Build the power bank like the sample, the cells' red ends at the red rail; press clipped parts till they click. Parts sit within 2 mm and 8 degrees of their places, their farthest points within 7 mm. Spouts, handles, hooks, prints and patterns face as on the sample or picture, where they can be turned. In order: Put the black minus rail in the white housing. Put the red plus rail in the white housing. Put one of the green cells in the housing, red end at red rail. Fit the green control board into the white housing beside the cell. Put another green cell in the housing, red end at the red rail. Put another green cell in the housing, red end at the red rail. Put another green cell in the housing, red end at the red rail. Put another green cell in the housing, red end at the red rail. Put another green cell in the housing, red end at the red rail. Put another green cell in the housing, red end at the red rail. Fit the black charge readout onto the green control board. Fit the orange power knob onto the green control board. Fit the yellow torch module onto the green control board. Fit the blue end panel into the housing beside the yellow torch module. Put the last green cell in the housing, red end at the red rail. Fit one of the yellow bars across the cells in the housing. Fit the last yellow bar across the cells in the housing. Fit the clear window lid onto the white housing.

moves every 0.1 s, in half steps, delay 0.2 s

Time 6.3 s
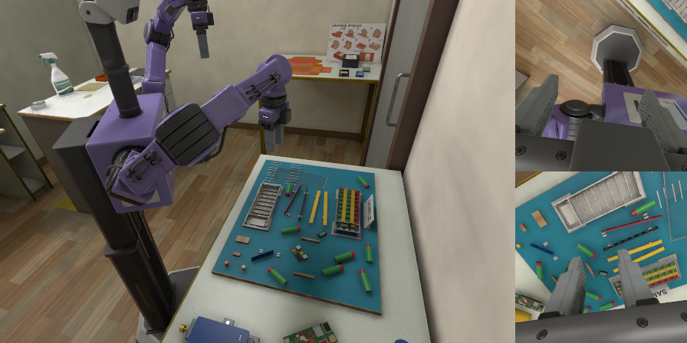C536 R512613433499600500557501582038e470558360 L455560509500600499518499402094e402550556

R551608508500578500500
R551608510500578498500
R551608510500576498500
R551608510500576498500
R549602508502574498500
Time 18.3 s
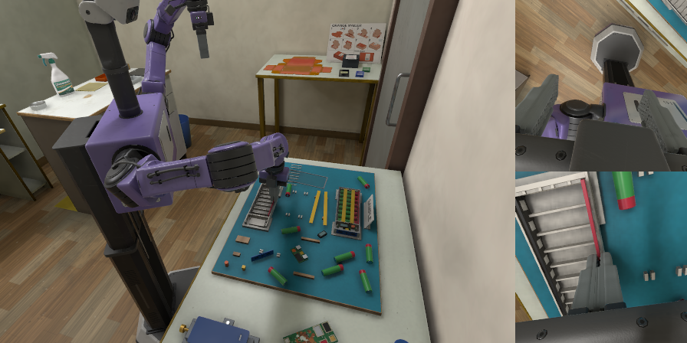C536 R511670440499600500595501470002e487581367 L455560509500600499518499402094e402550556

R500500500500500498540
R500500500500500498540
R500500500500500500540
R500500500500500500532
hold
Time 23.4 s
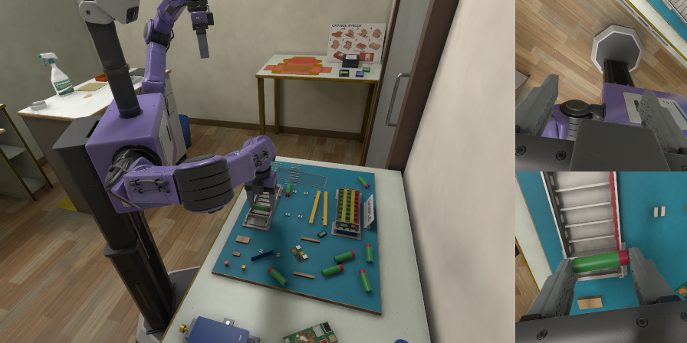C536 R498663424500600500596500472062e477577349 L455560509500600499518500402094e402550556

hold
hold
hold
hold
R500508498500502500500
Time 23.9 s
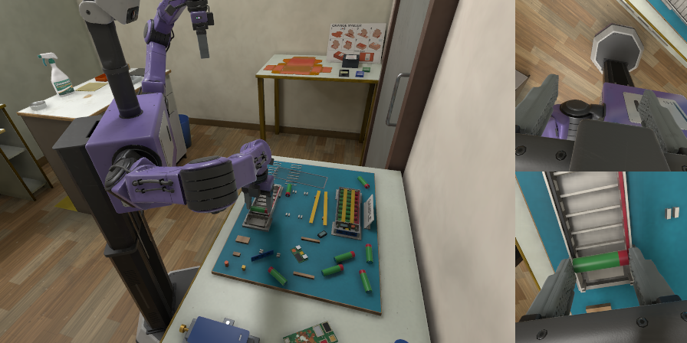C536 R497666425500600500596500471062e478578350 L455560509500600499518500402094e402550556

R500518498
R500524498
R500522500
R500514500
hold
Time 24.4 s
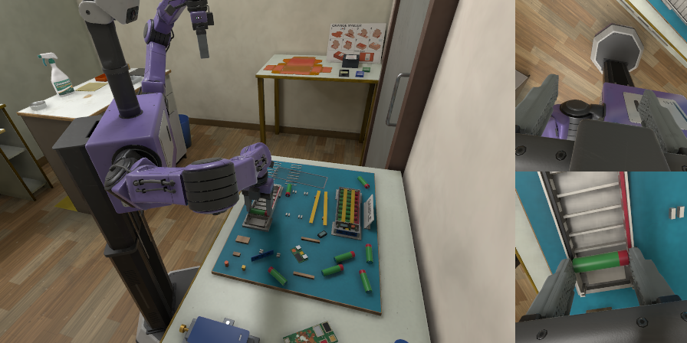C536 R497670424500600500595500470062e479579350 L455560509500600499518500402094e402550556

hold
hold
R500500500500500500512
hold
hold
hold
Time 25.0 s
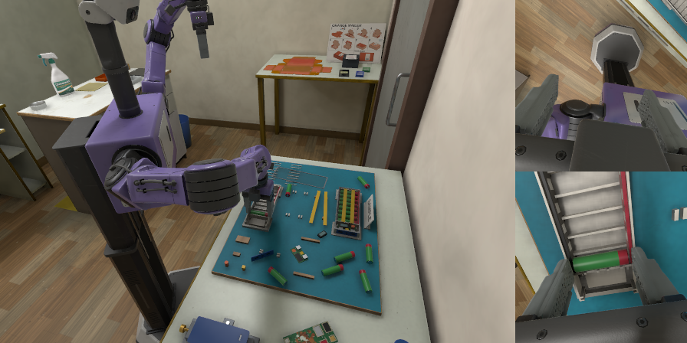C536 R497671424500600500595500470074e479580350 L455560509500600499518500402094e402550556

R502488498
R505466492500496500500
R516456477500488500500
R535462451500476500500
R551478430498466500500
R560490421498460500500
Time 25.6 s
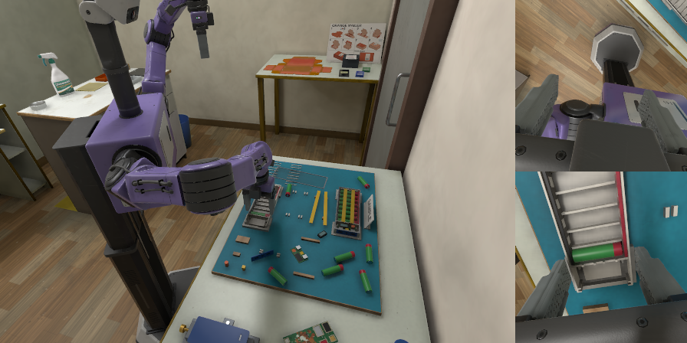C536 R499665422500600500597500474074e475578346 L455560509500600499518499402094e402550557

R562500417498458500500
R564504417500458500500
R564504417498460500500
R562504417498460500500
R560504419498460500500
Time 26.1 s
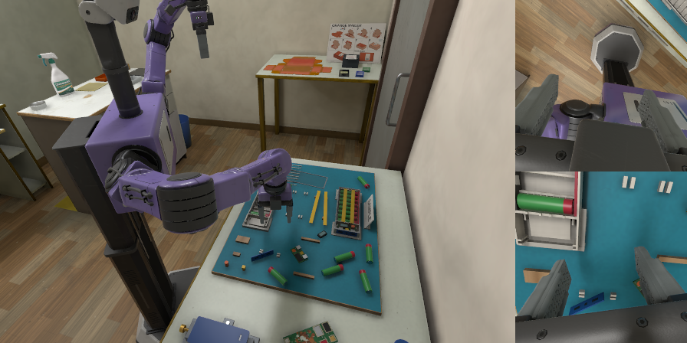C536 R513663403500600501600500506074e468580337 L455560509500600499518499402094e402550557

R559504424500460500500
R553502432500466500500
R542502445498472500500
R527502462498480500500
R515500481
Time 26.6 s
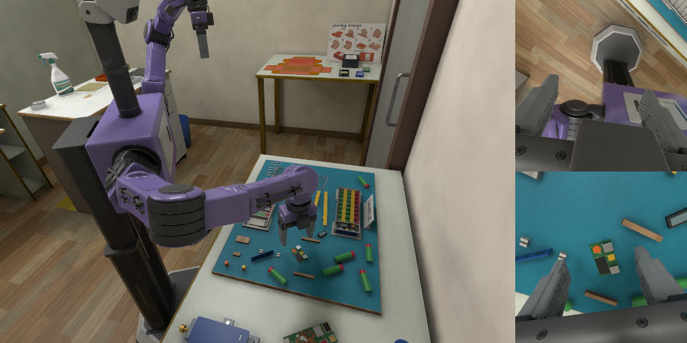C536 R526664386499600501594500535074e466582334 L455560508500600499518499402094e402550557

R506500494500496498500
hold
hold
hold
R500516502500502500460
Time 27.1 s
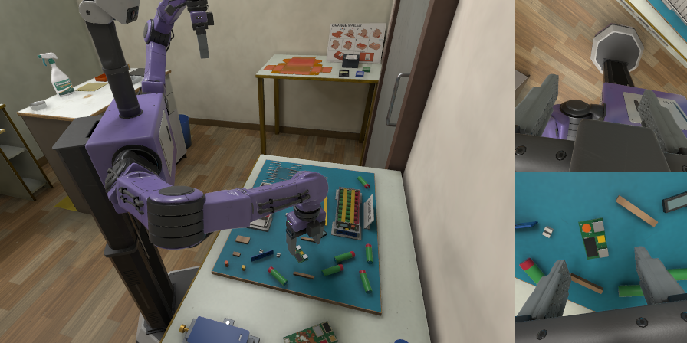C536 R529665382500600500591500542074e466582334 L455560509500600499518499402094e402550556

R500534502500502500460
R500548502500502500460
R502548502500502500487
R502540502
R500530502
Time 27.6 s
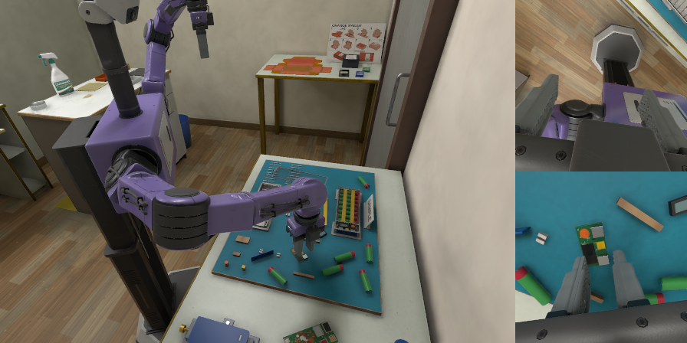C536 R529671382500600500591500541025e467584335 L455560509500600499518500402094e402550556

R500516500
hold
R500500500
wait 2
R500500500500500500482
hold
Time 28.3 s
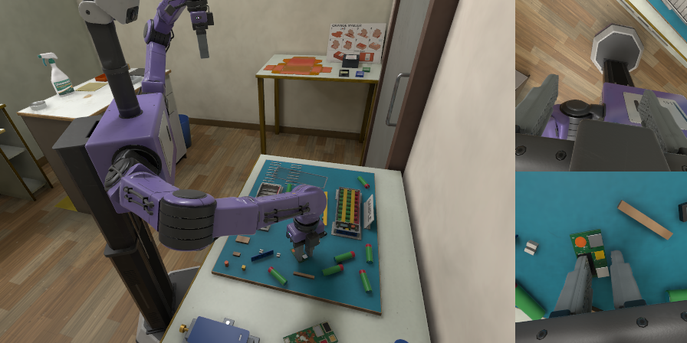C536 R529676383500600500592500540025e469586336 L455560509500600499518500402094e402550556

hold
hold
R500486500
R500462500
R489442511500520500500
R470436526500552500500
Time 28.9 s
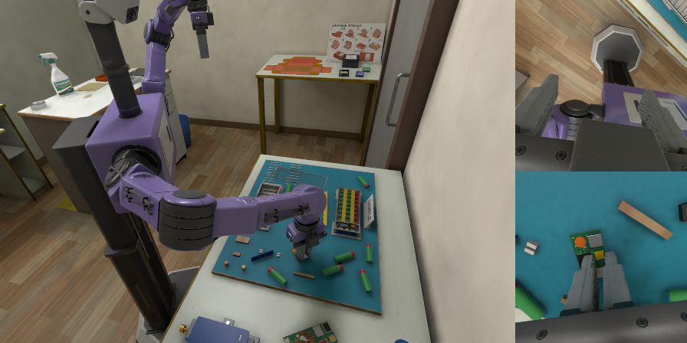C536 R529675383500600500592500540012e469586336 L455560509500600499518500402094e402550556

R451448542500580500500
R442468550500596500500
R440486553500602500500
R440496553500606502500
R442500552500606500500
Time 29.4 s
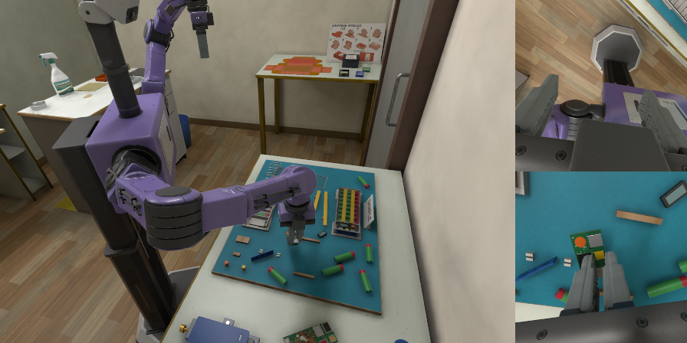C536 R520663390501600500600499490012e465582333 L455560509500600499518500402094e402550556

R440502553502606500500
R440502555502606500500
R440502555502606500500
R440502553500606500500
R440504553500606500500
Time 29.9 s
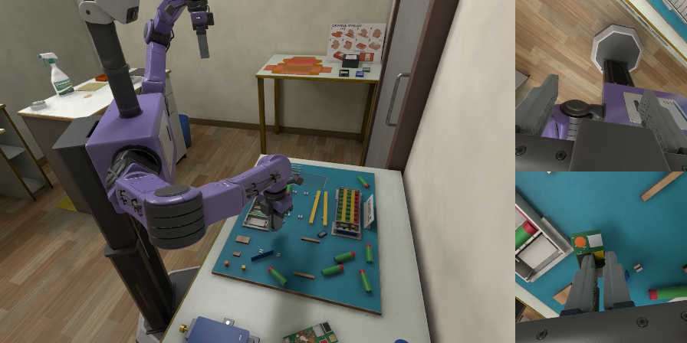C536 R508663401500600500565499424012e465582334 L455560509500600499518500402094e402550556

R444506550502600500500
R449512546502592500500
R460520535502570502500
R476528522500544502500
R489528509500520500500
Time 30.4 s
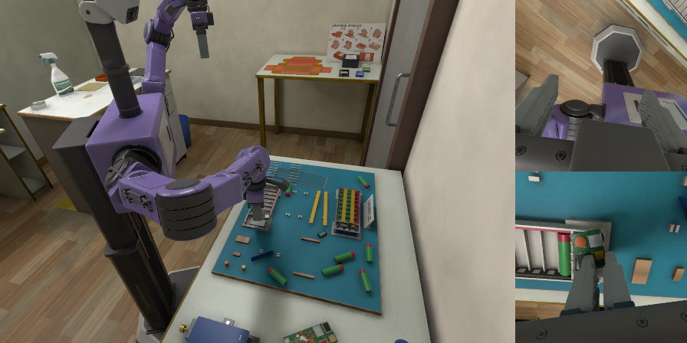C536 R494665414501600500484500401012e471582339 L455560509500600500518500402094e402550556

R496518502500508500500
hold
hold
R500498500
hold
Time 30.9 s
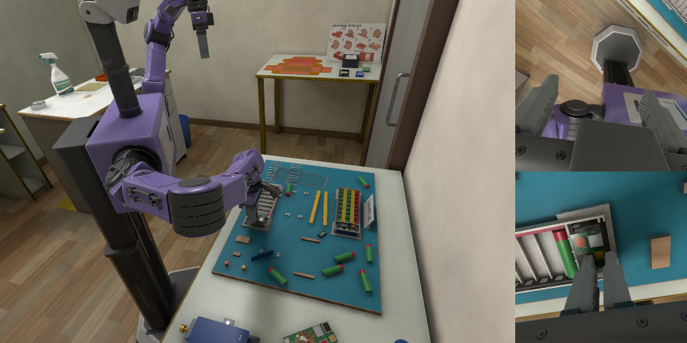C536 R491669416500600500470499405012e473583341 L455560509500600499518500402094e402550556

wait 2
R502504500
R502508500
R502512500
R500512500
R500512500
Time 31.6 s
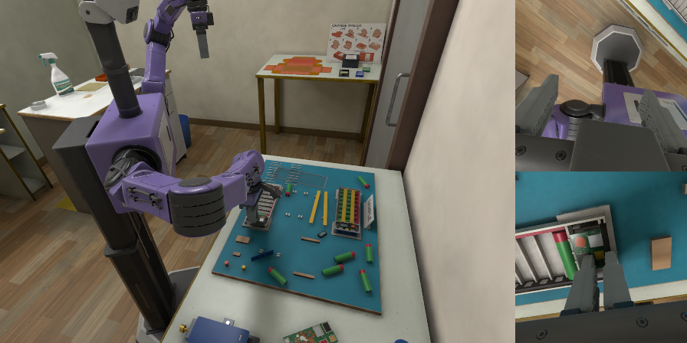C536 R491670416500600499470499405012e473583341 L455560509500600499518500402094e402550556

R500512500
R500512500
R498512500502500500500
hold
R500504498
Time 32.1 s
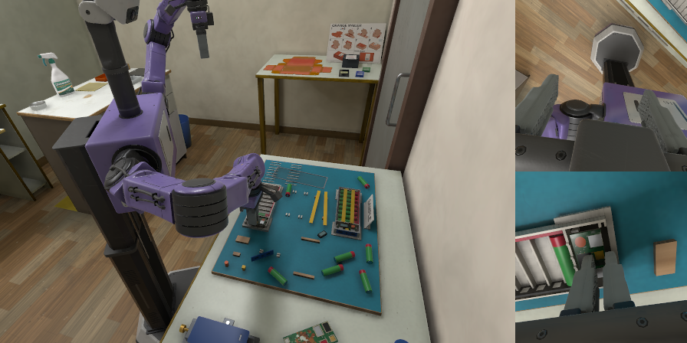C536 R492673416500600500470500405012e474584341 L455560509500600499518500402094e402550556

hold
R500500500
hold
R500500500
R500506500
R500514500500500502500
R500518500500500504500
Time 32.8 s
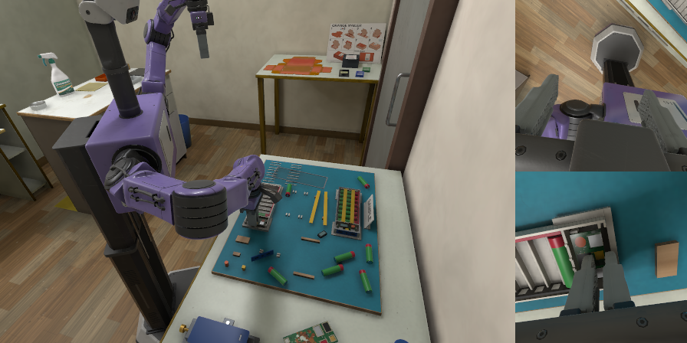C536 R492674416500600500470500405012e474585341 L455560509500600499518500402094e402550556

R500524500500500506500
R500530500503500508500
R500534500
hold
R500532498
